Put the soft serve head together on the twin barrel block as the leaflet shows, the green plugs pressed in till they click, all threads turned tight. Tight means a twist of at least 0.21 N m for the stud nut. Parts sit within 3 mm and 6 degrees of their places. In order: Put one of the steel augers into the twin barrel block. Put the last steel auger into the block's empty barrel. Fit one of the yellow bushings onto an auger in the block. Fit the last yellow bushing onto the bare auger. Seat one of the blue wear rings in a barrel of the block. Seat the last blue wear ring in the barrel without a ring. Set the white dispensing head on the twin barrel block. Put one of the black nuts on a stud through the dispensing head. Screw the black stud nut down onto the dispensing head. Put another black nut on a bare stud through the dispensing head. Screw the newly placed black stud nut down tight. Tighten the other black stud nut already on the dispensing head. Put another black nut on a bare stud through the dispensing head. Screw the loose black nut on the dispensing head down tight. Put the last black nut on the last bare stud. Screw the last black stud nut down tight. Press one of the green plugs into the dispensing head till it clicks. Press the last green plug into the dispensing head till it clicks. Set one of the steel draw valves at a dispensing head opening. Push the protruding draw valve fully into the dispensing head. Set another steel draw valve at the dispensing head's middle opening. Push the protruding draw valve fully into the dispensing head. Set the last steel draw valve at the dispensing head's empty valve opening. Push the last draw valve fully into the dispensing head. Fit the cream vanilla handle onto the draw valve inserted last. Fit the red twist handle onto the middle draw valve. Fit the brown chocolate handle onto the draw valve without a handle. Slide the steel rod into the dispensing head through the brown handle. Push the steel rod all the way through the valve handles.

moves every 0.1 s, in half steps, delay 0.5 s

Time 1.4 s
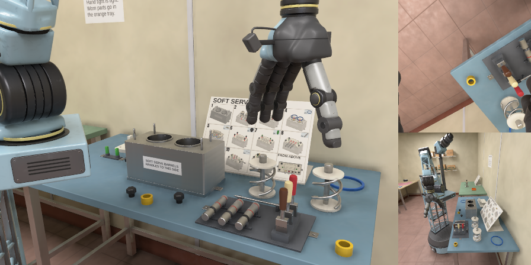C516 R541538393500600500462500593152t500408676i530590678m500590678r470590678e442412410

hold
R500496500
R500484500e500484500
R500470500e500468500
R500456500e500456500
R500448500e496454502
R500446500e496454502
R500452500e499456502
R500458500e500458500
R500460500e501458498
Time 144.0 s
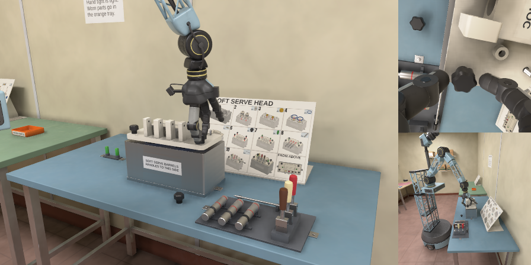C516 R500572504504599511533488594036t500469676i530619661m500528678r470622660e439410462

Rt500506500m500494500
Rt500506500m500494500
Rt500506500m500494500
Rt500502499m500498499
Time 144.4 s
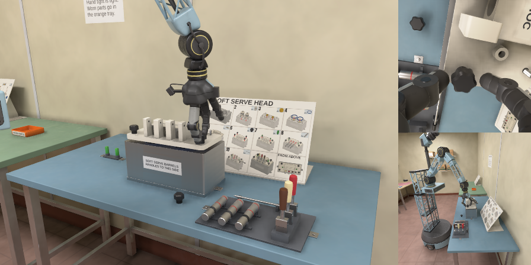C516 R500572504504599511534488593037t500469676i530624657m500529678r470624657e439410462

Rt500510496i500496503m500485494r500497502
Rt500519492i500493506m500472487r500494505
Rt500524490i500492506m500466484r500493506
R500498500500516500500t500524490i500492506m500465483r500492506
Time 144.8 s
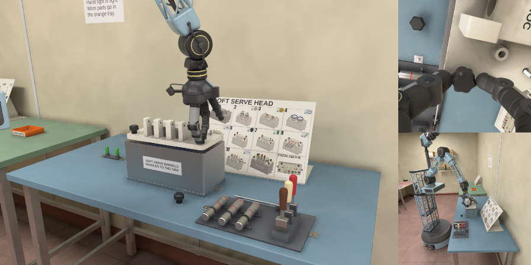C516 R500572504504599511534488593026t500474677i530625657m500523679r470624657e439410462

R499498502500546500500t500525489i500492506m500464482r500492506
R497498501500570500500i500492505r500492506
R497498501500578500500t500525490i500492505r500492505
R499498502500562500500i500492505r500492505e464502553
Ri500492505r500492505
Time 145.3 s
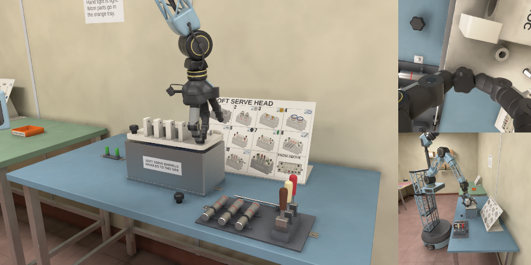C516 R500573504504599511534488593023t500475675i530617663m500521677r470618662e438410463

R500498500500508500500i500492504r500492504
Ri500492504
Ri500493503r500496502
R500498500498518499500t500524490m500465483r500495502
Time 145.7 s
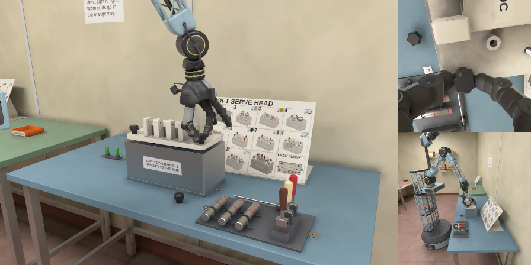C516 R500573504508599508573488567022t500476675i530607669m500521677r470608670e432410473

R500498500500548500500
R499498502500570500500
R499498502500576500500
R500496500498560499500
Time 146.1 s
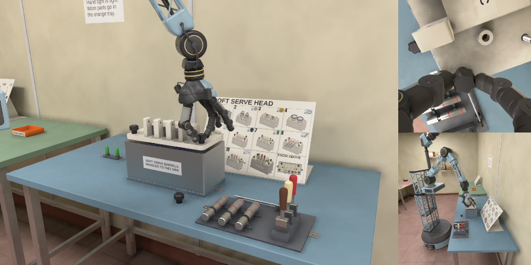C516 R500573504508599508578489562022t500476675i530598675m500521677r470599674e431410474

R500496500498532499500
hold
hold
hold
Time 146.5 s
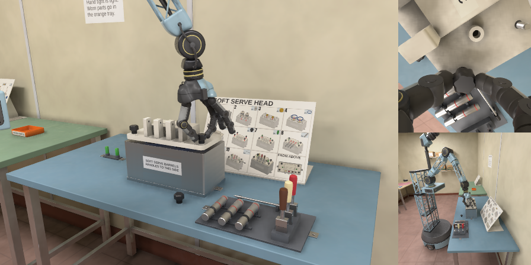C516 R500573504510599504594489531022t500476675i530595676m500521677r470594676e425412483

hold
hold
R499494497
hold
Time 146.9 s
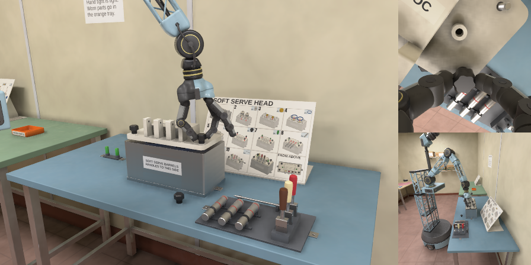C516 R500573504511599501599489511022t500475675i530595676m500521677r470594676e423413487

hold
Rt500519493m500472488
R501494498t500506498m500490497
R501494498500500500500t500499500m500500501
Rm500501500
R500498500500498500500t500500499
R500500500500490500500t500500499m500501499
R500500500500458500500t500498499i500502499m500503499r500502499
R499500497502424501500t500496500m500505500
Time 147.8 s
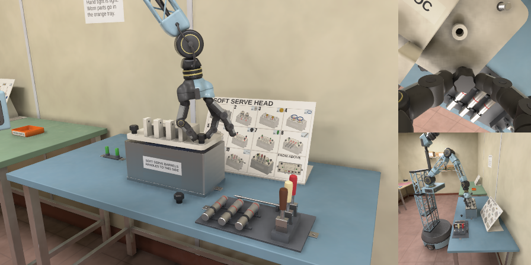C516 R500572504511599501599489512024t500474676i530595676m500522678r470594676e423413487

R500500496502404501500m500503500
R502500497502398501500t500498500i500511494m500502500r500511494
R500500500500398500500i500519490m500502500r500520489
R500500500500406500500i500517490r500520488
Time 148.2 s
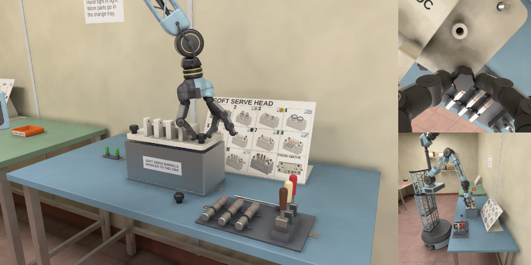C516 R500572504511599502598489518028t500472675i530595676m500524678r470594676e425412484

R500500500502440501500t500500501i500516489r500516489
Ri500511492r500510492
Ri500508494r500506495
hold
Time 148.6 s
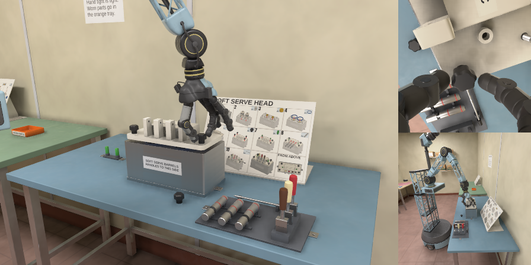C516 R500572504507599509564489576035t500469675i530602672m500527678r470602672e435409468

Ri500501499r500502498
R501500498500500500500
Ri500501499
Rr500503497
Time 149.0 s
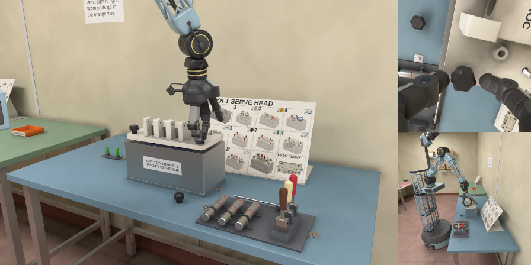C516 R500572504504599511533488594037t500469676i530622659m500529678r470622659e439410462

hold
hold
hold
hold
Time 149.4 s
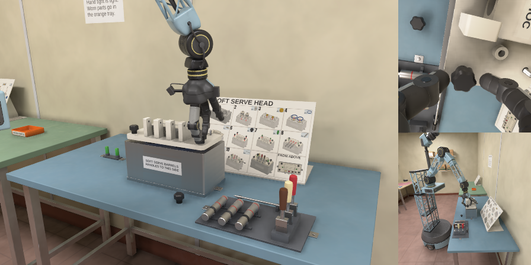C516 R500572504504599511534488593036t500469676i530623659m500529678r470622660e439410462

Rt500503500m500498501r500503497
Rt500506500m500495501
Rm500495500
Rt500506500m500494500r500503497
Rt500501500m500494500
Rt500506498i500501499m500491497r500502498
Rt500515494i500497502m500478491r500499500
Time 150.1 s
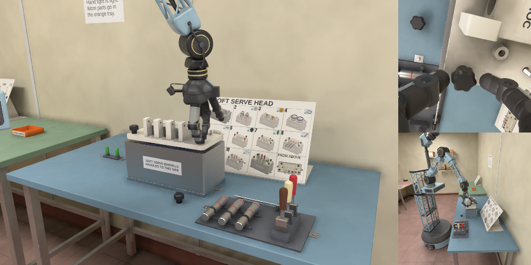C516 R500572504504599511534488593034t500470676i530623658m500528678r470622660e439410462

Rt500523491i500493505m500469485r500496504
R497498501500512500500t500521491i500492506m500471486r500494505
R497498501500540500500t500522491i500494504m500470486r500494504
R496498502500566500500t500521492i500498502r500494504e466496550
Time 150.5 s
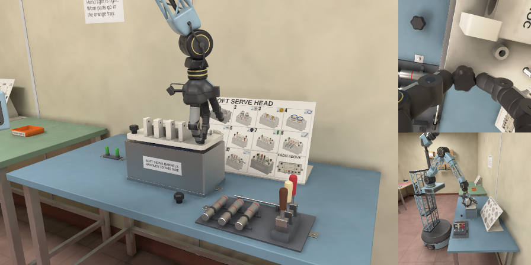C516 R500572504504599511534488593026t500474677i530623658m500523679r470621660e439410462

R496498502500578500500t500521492m500469486r500494504
R499498502500568500500i500502499r500493505
R499498502500540500500
Ri500499501r500497502
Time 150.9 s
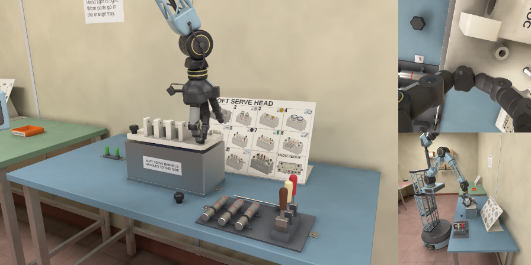C516 R500572504504599511539489591023t500476676i530610669m500522678r470615665e437410464

Rr500502499
hold
R501498498500512500500
R501498498500542500500
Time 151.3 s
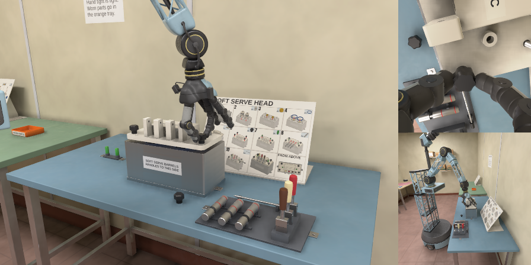C516 R500572504508599508577489563023t500476676i530609669m500522678r470607671e431410474

R501500498500568500500
R499500502499578497500
R498500503499568497500t500520492m500470486
R500500500500538500500
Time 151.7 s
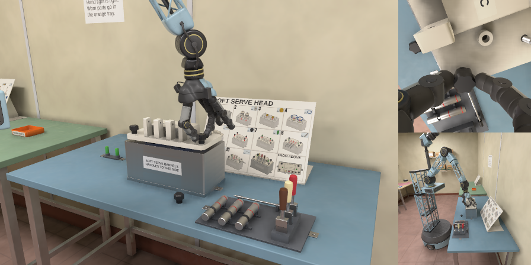C516 R500572504508599507578489561023t500476676i530608670m500522678r470607671e431410475

R501500503500514500500
hold
hold
R500500504t500513496m500481493
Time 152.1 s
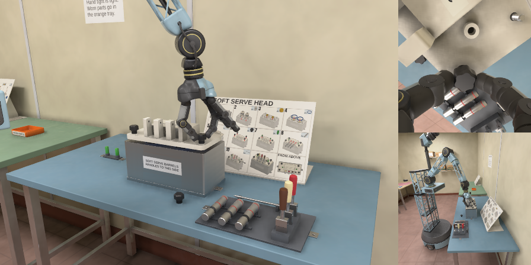C516 R500572504511599503597489521023t500476676i530608670m500522678r470608670e424412485

Rt500502499m500496499
R500498504t500499500m500501500
hold
Rt500499500
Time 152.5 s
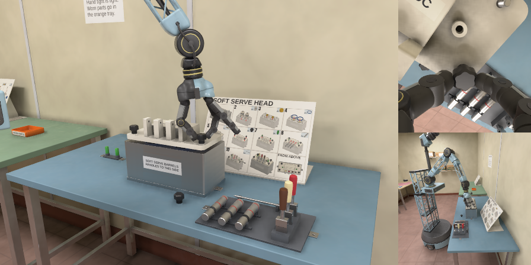C516 R500572503511599501599489510023t500476675i530608670m500522678r470608670e423412486

R499496502m500500499
R499472502t500496500m500503500
R497446501500496500500t500493500i500507495m500507500r500507495e469472490
R487422506500486500500t500494500i500512491r500509494e455456481
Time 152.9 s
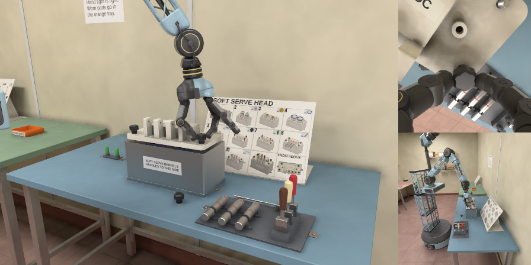C516 R500572503511599501599489510027t500474676i530608670m500524678r470608670e423412487

R472418515500474500500t500497500i500512491m500504500r500508494
R449436529500456500500i500509492m500501500r500506495
R430462541499438502500r500505496
R419484546499428502500i500505496r500505496
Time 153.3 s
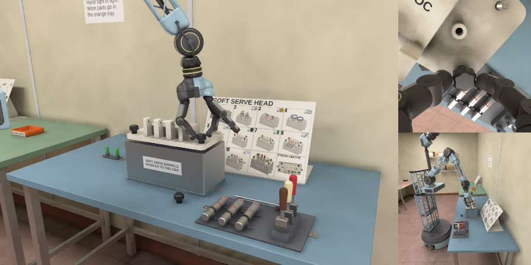C516 R500568504511599501599489510031t500471676i530608670m500526678r470608670e420409485

R417494549500424500500r500505496
R415500548500424500500r500505495
R414500550499424502500i500504496r500505495
R415500548501424503500
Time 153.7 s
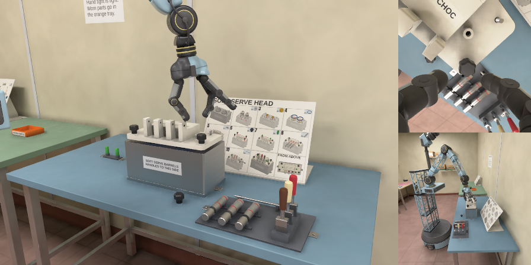C516 R492554508511599505593488534040t500467676i530619662m500531678r470616665e411399478

R415500548501424503500i500504497
R417500549502424501500i500503497
R416502551502424501500
R414506550499426502500i500501499
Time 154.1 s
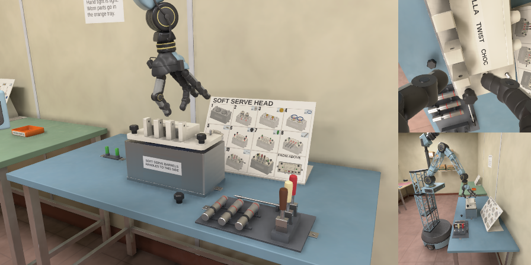C516 R475553518508599509562488578040t500467676i530622659m500531678r470620661e407394473

R419514546499428502500e503508511
R436542538501442503500e516522527
R457566527501460503500e533536537
R477568514502480501500
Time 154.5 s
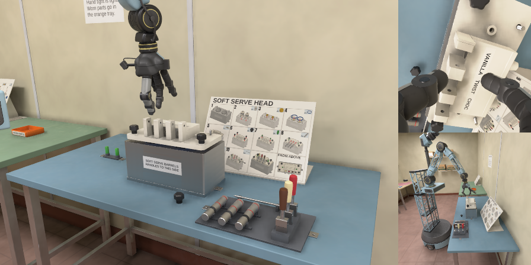C516 R457553529502599512511488599040t500467676i530624658m500531678r470620661e407392470

R489554507502492501500
R496544500
R500540500500500500500
R502526501
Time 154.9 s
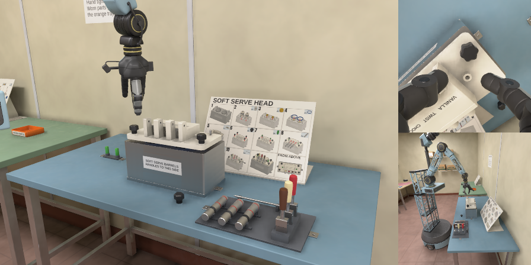C516 R441559537496599511466489593040t500467676i530625657m500531678r470620661e409397475

R500508500
hold
hold
hold
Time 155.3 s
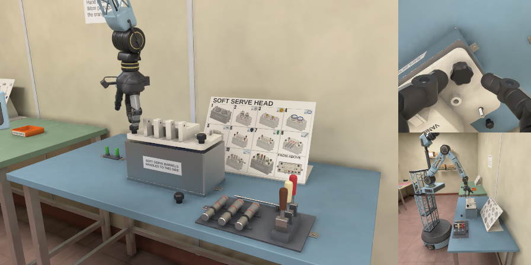C516 R439570538495599510460488591040t500467676i530625657m500531678r470620661e414402480

hold
R500500500
R500502500
hold
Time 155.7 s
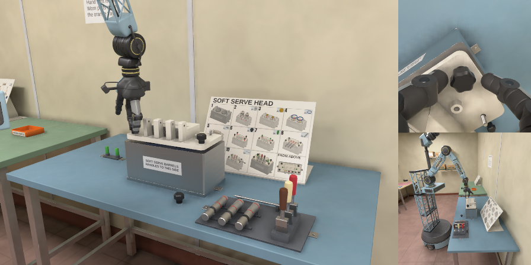C516 R439572538495599510460489591040t500467676i530625657m500531678r470620661e415403481

hold
hold
hold
hold
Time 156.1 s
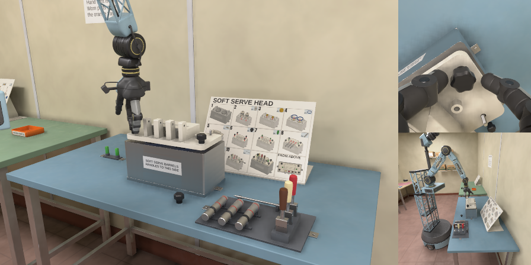C516 R439572539495599510460489591040t500467676i530625657m500531678r470620661e415403481

Rt500502500m500498500
Rt500505500m500494500
Rt500509500m500491500
Rt500505500m500494500
Rt500500499m500494500
Rt500504499m500496499r500505496
Rt500514495i500495504m500481492r500502498
Rt500524491i500493506m500468484r500498501
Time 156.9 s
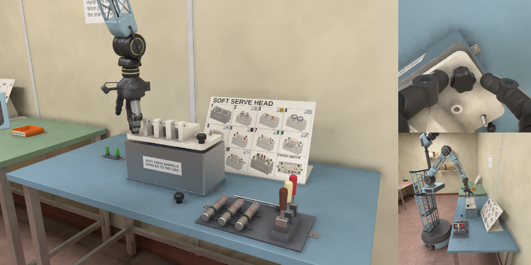C516 R439572539495599510460489591034t500470676i530625657m500527678r470620661e415403481

R500500500500504500500t500528488i500492506m500462480r500494505
R500498500500530500500i500492506r500494505
R500498500500558500500i500492506r500495503
R500498500500574500500i500492505r500496503
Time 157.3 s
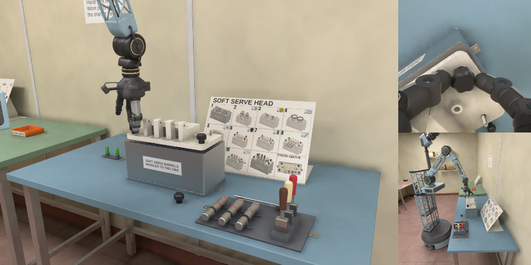C516 R439572538495599510460489591026t500472676i530624657m500522678r470621661e415403481

R500498500501574498500i500492505r500496503
R500498500501548498500i500492505r500495503
R500498500t500526489i500492505r500498501
R503498499500504500500i500492505
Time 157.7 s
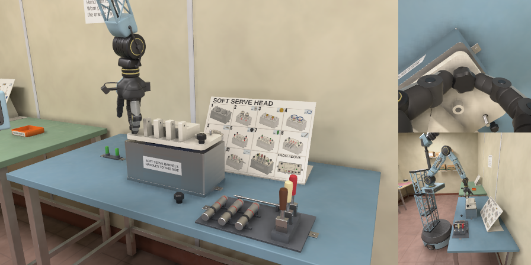C516 R439573538496599511473489595023t500475675i530615665m500520677r470612667e412403483

Ri500492504r500497501
hold
R500498500500506500500r500495503
R500498500500532500500i500498501r500494503
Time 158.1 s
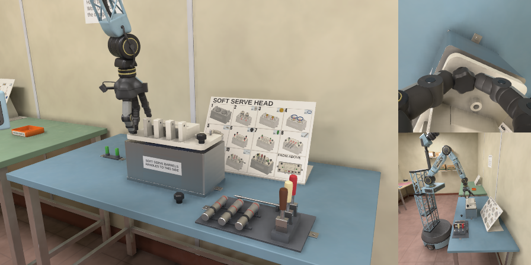C516 R439573538501599512513488598022t500475675i530605671m500520677r470606671e405402486

R500498500500560500500
R500498500500576500500
R500498500500574500500r500497501
R500498500500548500500
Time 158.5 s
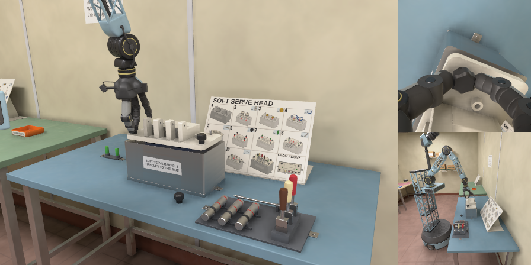C516 R439573538501599511514488598022t500475675i530596676m500520677r470603672e405402487

Rr500497501
hold
hold
Rt500513495m500480492
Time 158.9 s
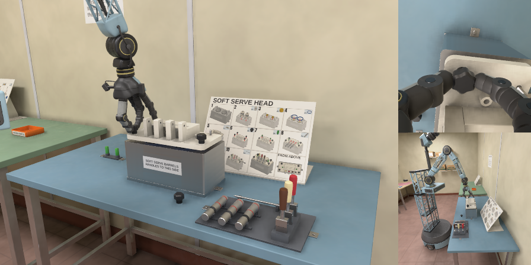C516 R439573538505599510546489588022t500475675i530595676m500521677r470598675e398402491

R503498499501500498500t500499500m500499500r500501500
Rm500501500
R501498498500498500500
Rt500501500
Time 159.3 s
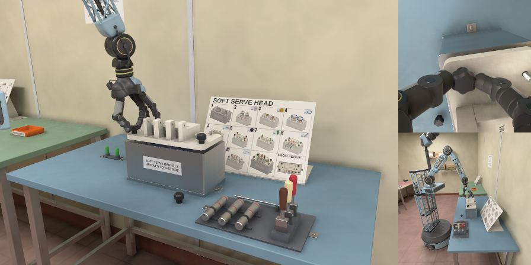C516 R439573539507599509563489577023t500475675i530595677m500521677r470594676e394403494

R500500500500492500500t500500499m500500499
R501500498500464500500t500497500m500503500
R501500498500436500500t500496500m500504500e546496472
R503500499500420500500t500497500m500503500
R500500500500416500500t500499500i500515492m500503500r500514492
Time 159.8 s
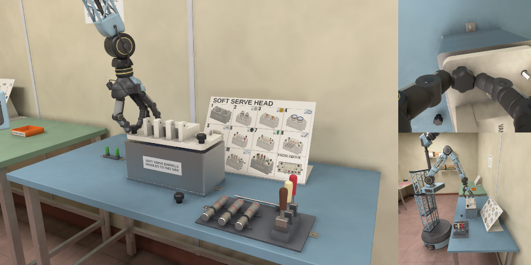C516 R439572538507599509562489577027t500472675i530595677m500523678r470596676e394402494

R500500500500416500500i500522487r500520488
R501500498501424503500i500522486m500502500r500522486
R501500498501452503500i500515489r500514490
Ri500509493r500509493
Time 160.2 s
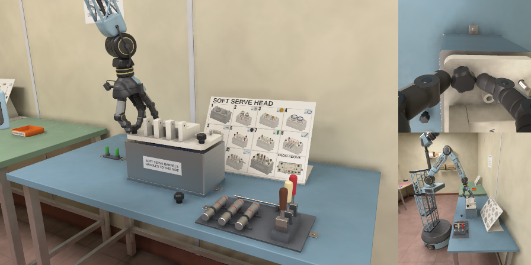C516 R439572538504599511536489593033t500470675i530595677m500526678r470596676e401402489

R497500501500498500500i500505495r500505495
Rr500504497
Ri500502498
hold
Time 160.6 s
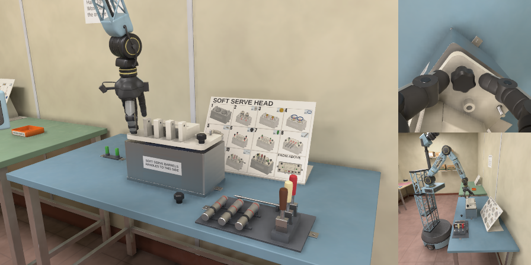C516 R439572538498599511481489597036t500469675i530617663m500528678r470617663e412403483

hold
Rt500500501
hold
Rt500501500i500502498m500499500
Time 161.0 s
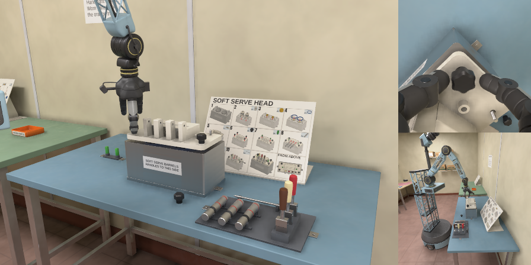C516 R439572538497599511477489597036t500469675i530621660m500529678r470623658e412403483

Rt500504500m500495500
Rt500505500m500492500
Rt500505500m500496500
Rt500502500m500496500
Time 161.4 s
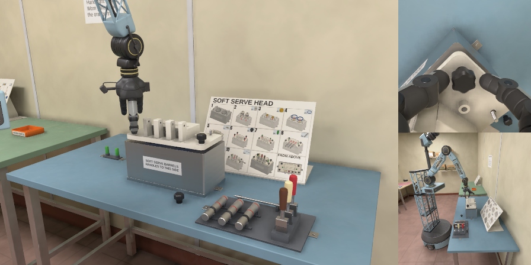C516 R439572538497599511478489597037t500469676i530623659m500529678r470625657e412403483

Rt500506498i500502498m500492497r500499501
Rt500516494i500499501m500476490r500496503
Rt500526489i500496504m500463481r500493506
R500498500500506500500t500528488i500493506m500461480r500493506
R500498500500534500500i500492506m500461480r500492506
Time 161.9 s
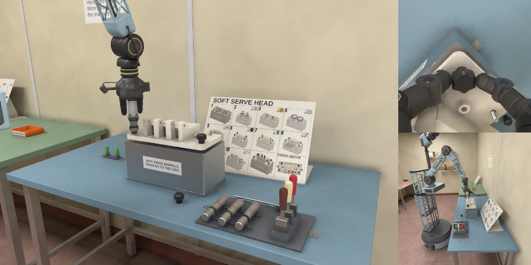C516 R439572538497599511478489597027t500473676i530622660m500523678r470625657e412403483

R500498500500564500500i500492506r500492506
R498498499500580500500i500493505r500492506
R500498500501576498500i500494504r500492505
R500498500501548498500
hold
